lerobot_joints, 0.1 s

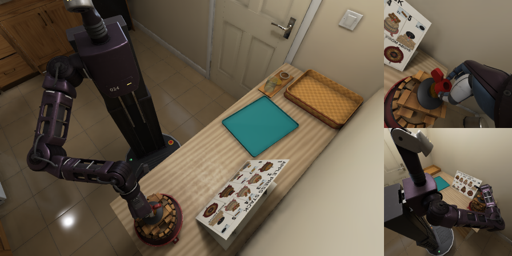R joints 66 34 -73 94 41 -71 54, 585 -86 288, 0 0 -100, 99 11 0, 17, tips 14 19 104, 14 59 105, 6 38 52, -9 36 47, -18 35 43. Torso joints 831. Base. Camera 786 10 1066, -48 22 -85, 44 90 -2
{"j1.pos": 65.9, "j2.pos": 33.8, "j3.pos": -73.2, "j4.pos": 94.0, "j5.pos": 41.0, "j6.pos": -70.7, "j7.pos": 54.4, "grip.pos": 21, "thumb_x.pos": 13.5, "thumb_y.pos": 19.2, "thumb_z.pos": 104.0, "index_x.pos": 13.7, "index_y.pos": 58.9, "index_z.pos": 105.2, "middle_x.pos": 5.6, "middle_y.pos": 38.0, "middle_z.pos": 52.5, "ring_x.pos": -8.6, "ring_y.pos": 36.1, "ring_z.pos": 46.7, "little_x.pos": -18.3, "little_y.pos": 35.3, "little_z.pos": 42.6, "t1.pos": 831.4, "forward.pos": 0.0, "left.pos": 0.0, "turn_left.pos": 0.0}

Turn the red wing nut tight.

{"j1.pos": 65.9, "j2.pos": 33.8, "j3.pos": -73.2, "j4.pos": 94.1, "j5.pos": 41.0, "j6.pos": -70.9, "j7.pos": 54.5, "grip.pos": 20, "thumb_x.pos": 13.5, "thumb_y.pos": 17.7, "thumb_z.pos": 104.0, "index_x.pos": 13.6, "index_y.pos": 60.5, "index_z.pos": 105.2, "middle_x.pos": 5.6, "middle_y.pos": 37.3, "middle_z.pos": 53.3, "ring_x.pos": -8.9, "ring_y.pos": 35.5, "ring_z.pos": 47.3, "little_x.pos": -17.8, "little_y.pos": 34.5, "little_z.pos": 43.5, "t1.pos": 831.5, "forward.pos": 0.0, "left.pos": 0.1, "turn_left.pos": 0.0}
